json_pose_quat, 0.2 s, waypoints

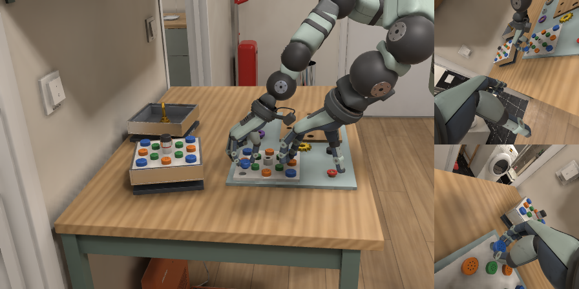R 573 79 55, -1 -1 -100, 96 28 -1, 20, tips 13 22 104, 20 55 106, 5 55 105, -8 35 48. L 415 340 182, 1 0 -100, -90 44 -1, 81, tips 13 10 103, 18 -89 104, 3 -89 105, -11 -90 102. Base. Camera 439 1123 563, 17 -90 -40, -98 -16 -5
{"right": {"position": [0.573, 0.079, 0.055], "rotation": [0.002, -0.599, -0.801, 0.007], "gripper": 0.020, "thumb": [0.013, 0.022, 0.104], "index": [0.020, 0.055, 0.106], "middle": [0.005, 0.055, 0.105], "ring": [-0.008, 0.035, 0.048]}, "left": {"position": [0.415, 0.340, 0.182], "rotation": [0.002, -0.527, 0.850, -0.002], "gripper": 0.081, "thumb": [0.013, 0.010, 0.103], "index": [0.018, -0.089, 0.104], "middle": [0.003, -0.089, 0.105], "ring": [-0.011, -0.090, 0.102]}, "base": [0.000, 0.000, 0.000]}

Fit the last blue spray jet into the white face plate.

{"right": {"position": [0.579, 0.081, 0.047], "rotation": [0.000, -0.600, -0.800, 0.005], "gripper": 0.005, "thumb": [0.014, 0.033, 0.102], "index": [0.019, 0.049, 0.104], "middle": [0.005, 0.050, 0.103]}}
